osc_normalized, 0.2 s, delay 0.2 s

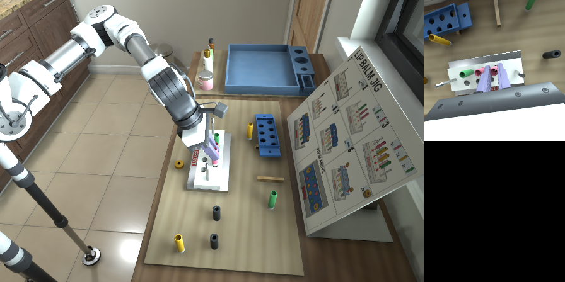R 699 -225 86, 38 -18 -91, -42 -91 1, 15. Camera 509 -675 612, 27 66 -70, 92 -40 -3

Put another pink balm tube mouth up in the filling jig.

[0.000, 0.000, -0.024, 0.000, 0.000, 0.000, 0.83]
